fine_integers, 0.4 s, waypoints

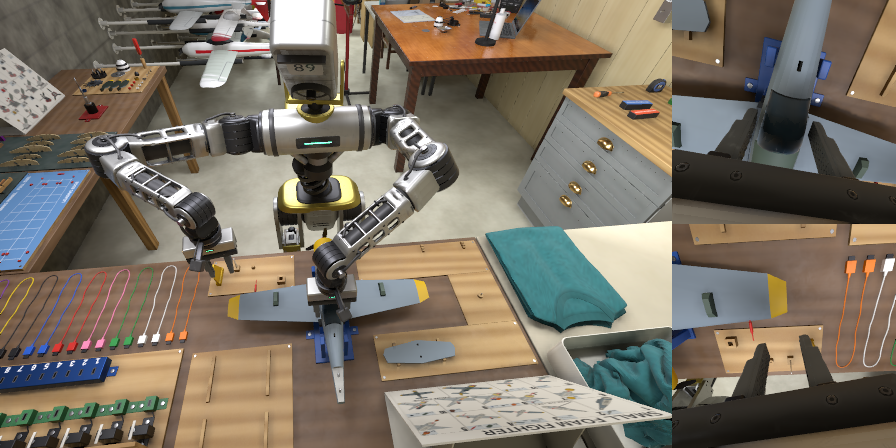R 360 -270 177, 0 0 -100, 18 -98 0, 36. L 468 -1 114, -1 0 -100, -1 -100 0, 60. Base. Camera 869 -34 851, -69 7 -72, 11 99 0
35987,-27019,17668,31288,2793,-46,3550,46815,-89,11350,31413,-88,-128,6009,0,0,0

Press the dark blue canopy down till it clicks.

35954,-27020,17697,31287,2793,-37,3550,46768,-17,12700,31410,-80,-96,6009,-4,4,1
